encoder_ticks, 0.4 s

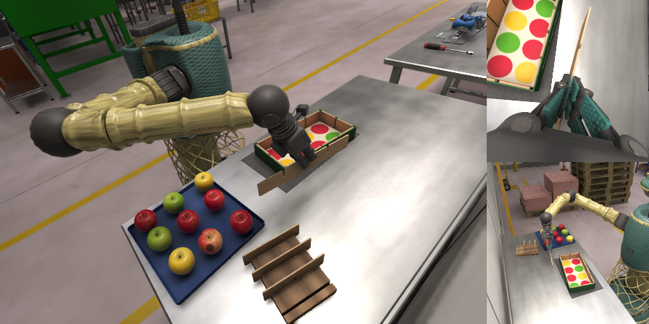R joints 124 61 63 102 121 66 -32, 760 -299 138, 19 43 -89, 92 -40 0, 2. Torso joints 499. Camera 966 -766 599, -51 54 -67, 80 58 -14
3460,2739,2768,3206,3419,2803,1681,2,499

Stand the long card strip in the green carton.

3480,2701,2768,3308,3403,2749,1799,0,499
